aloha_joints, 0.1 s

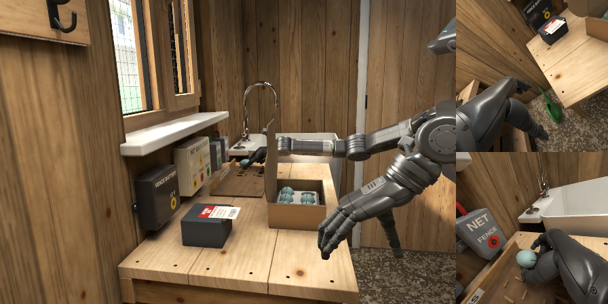R joints 68 34 -43 51 -1 -52 124, 784 -476 839, 80 3 -59, 10 -99 8, 31, tips 15 15 124, 15 79 126, 6 43 74, -10 40 66, -21 39 60. L joints 17 63 25 120 66 -96 16, 421 435 918, 0 0 -100, -100 0 0, 96, tips 15 12 123, 21 -106 124, 4 -106 125, -13 -107 122, -28 -104 102. Torso joints 185. Base. Camera 513 968 1209, 24 -95 -21, -97 -24 -5
[0.304, 1.092, 0.432, 2.098, 1.153, -1.679, 0.287, 1.00, 0.015, 0.012, 0.123, 0.021, -0.106, 0.124, 0.004, -0.106, 0.125, -0.013, -0.107, 0.122, -0.028, -0.104, 0.102, 1.189, 0.591, -0.748, 0.898, -0.015, -0.905, 2.172, 0.32, 0.015, 0.015, 0.124, 0.015, 0.079, 0.126, 0.006, 0.043, 0.074, -0.010, 0.040, 0.066, -0.021, 0.039, 0.060, 0.185, 0.000, 0.000, 0.000]

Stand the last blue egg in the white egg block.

[0.303, 1.092, 0.434, 2.099, 1.153, -1.680, 0.287, 1.00, 0.015, 0.012, 0.123, 0.021, -0.106, 0.124, 0.004, -0.106, 0.125, -0.013, -0.107, 0.122, -0.028, -0.104, 0.102, 1.191, 0.578, -0.750, 0.866, -0.028, -0.883, 2.176, 0.33, 0.015, 0.015, 0.124, 0.015, 0.078, 0.126, 0.006, 0.043, 0.074, -0.010, 0.040, 0.066, -0.021, 0.039, 0.060, 0.185, 0.000, 0.000, 0.000]
